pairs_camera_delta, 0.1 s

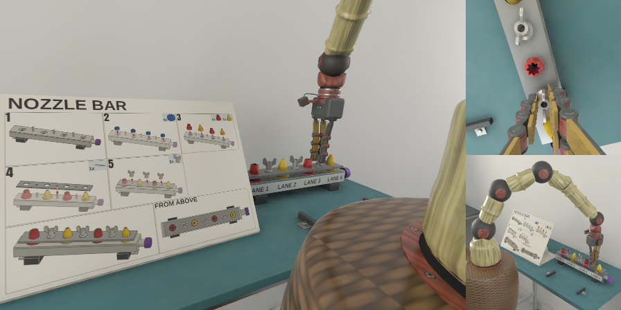R 275 3 772, -5 97 25, -24 -26 94, 13. Base. Camera 289, 6 -97 -25

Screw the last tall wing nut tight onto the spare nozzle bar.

position x=-1 y=+3 z=+1 rotation rx=-1.3 ry=+28.0 rz=+7.5 grip=-5 | base forward=+0 left=+0 turn_left=+0.0
